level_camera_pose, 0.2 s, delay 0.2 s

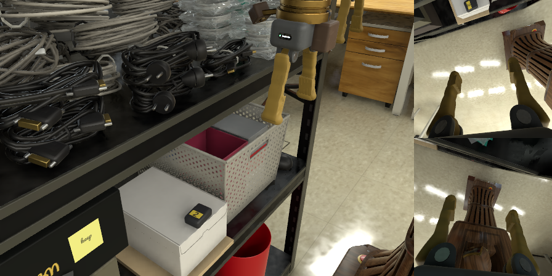R 313 209 820, 0 100 0, 63 0 78, 100. L 121 226 488, -3 100 -1, 63 2 78, 93. Camera 662, -1 51 86, 100 1 0
R578552455500600500563500578100 L530557372497600499563502578093

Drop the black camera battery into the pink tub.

L523579376469595495559524577089
